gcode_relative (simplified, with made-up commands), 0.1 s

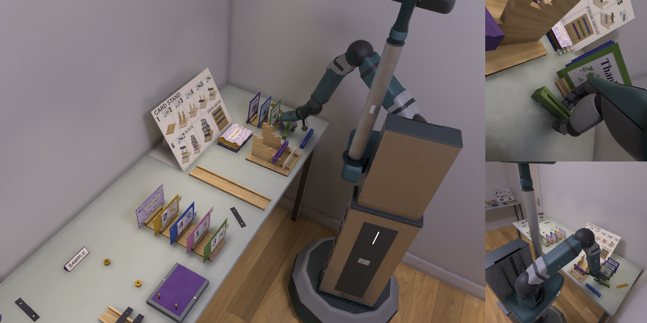R 323 486 22, 29 -4 -96, 12 99 0, 32, tips 15 23 125, 21 70 126, 4 70 125. Base. Camera -1262 298 1279, 70 18 -69, 31 -95 7

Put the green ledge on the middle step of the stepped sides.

G91 G1 X0.0 Y0.0 Z0.0 A0.0 B0.0 C0.0 S21.4
M100 (thumb) 0.0 3.1 0.0
M100 (index) 0.0 -3.0 0.0
M100 (middle) 0.0 -2.5 0.0
